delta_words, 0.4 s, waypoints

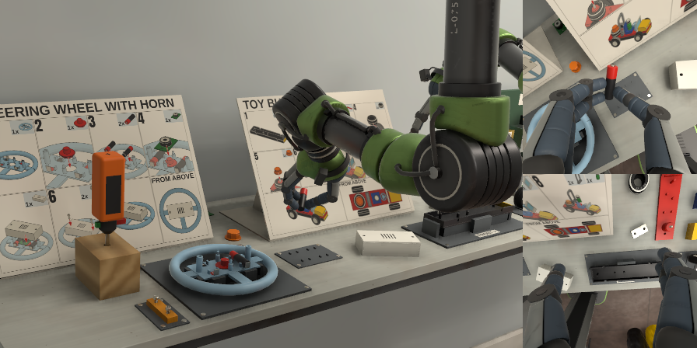R 407 331 1513, -9 99 12, 81 0 59, 126, tips 0 -75 146, 12 74 147, -12 74 147. L 107 416 1244, -19 82 54, 97 23 1, 9, tips 0 13 145, 12 -13 146, -12 -13 146. Base. Camera 524, 2 28 96, 100 -7 0

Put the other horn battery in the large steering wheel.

R right 0 tipaway 0 L left 27 up 5 near 10 tipnear 3 cw 20 tipleft 18 close 9t500492497i500508497m500506498 B500500500
